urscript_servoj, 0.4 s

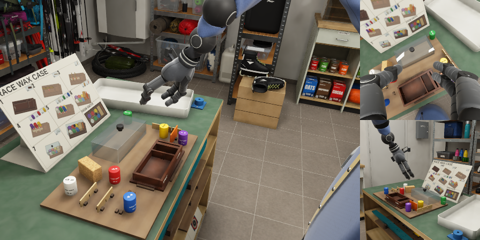R joints 136 29 -129 127 -52 -8 -74, 740 -98 232, 52 9 -85, -18 -96 -22, 74, tips 0 -55 177, 15 41 178, -15 41 178. Torso joints 615. Camera 146 590 687, 51 -70 -51, -79 -61 6
servoj([2.3691, 0.5112, -2.2487, 2.2169, -0.9019, -0.1466, -1.2930])
rq_move(131)
set_thumb([0.000, -0.055, 0.177])
set_index([0.015, 0.041, 0.178])
set_middle([-0.015, 0.041, 0.178])
set_torso([0.615])

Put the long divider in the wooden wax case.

servoj([2.2239, 0.6797, -2.1514, 2.0668, -0.9237, 0.0423, -1.7301])
rq_move(188)
set_thumb([0.000, -0.037, 0.177])
set_index([0.015, 0.022, 0.178])
set_middle([-0.015, 0.022, 0.178])
